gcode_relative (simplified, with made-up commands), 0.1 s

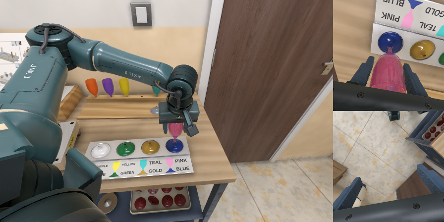R 378 -247 333, 0 0 -100, 0 100 0, 110. L 408 224 98, 19 17 -97, -63 78 1, 59. Base. Head 35 38. Camera 101 49 451, 65 45 -61, 57 -82 0

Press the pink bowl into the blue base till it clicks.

T2 G91 G1 X-0.3 Y-0.2 Z-0.6 A-0.3 B0.4 C0.0 S64.7
